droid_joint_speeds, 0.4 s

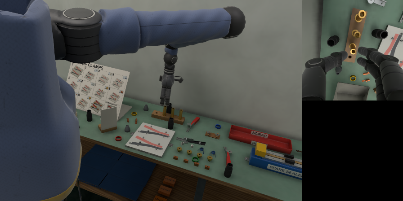R joints 100 75 -125 99 -67 1 -46, 602 -649 120, -5 2 -100, -93 35 6, 24, tips 0 -24 177, 15 22 178, -15 23 178. Torso joints 850. Base. Camera -673 -316 863, 85 -16 -49, -16 -99 6

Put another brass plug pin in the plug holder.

[-0.03, -0.02, 0.01, -0.02, 0.02, 0.00, 0.00, 0.84, 0.000, 0.000, 0.000, 0.000, 0.000, 0.000, 0.000, 0.000, 0.000, -0.018, 0.000, 0.000, 0.000]
